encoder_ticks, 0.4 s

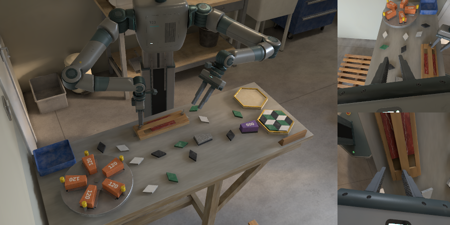R joints 67 43 -97 129 -118 83 4, 418 -176 914, 0 0 -100, 100 -8 0, 52. L joints 77 48 -74 119 -102 60 12, 611 95 1163, 33 -56 -76, -86 -52 1, 32. Torso joints 851. Base. Camera 1793 -266 2235, -72 13 -68, 17 99 1
2808,2533,939,3510,706,2997,2088,52,2926,2597,1209,3402,891,2732,2180,32,851,0,0,2048

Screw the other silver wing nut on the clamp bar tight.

2833,2536,933,3460,730,2966,1920,52,2926,2597,1209,3402,891,2732,2180,32,851,0,0,2048
